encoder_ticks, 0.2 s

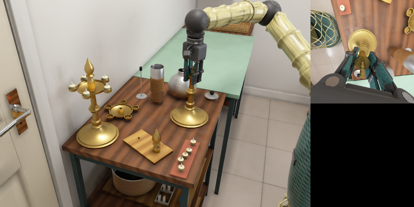R joints 127 53 75 116 116 94 -1, 605 -210 199, -1 0 -100, 89 -46 -1, 30. Torso joints 397. Camera 411 822 727, 27 -80 -53, -95 -33 0
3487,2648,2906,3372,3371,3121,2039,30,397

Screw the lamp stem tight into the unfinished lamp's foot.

3520,2639,2867,3373,3379,3104,2328,20,397
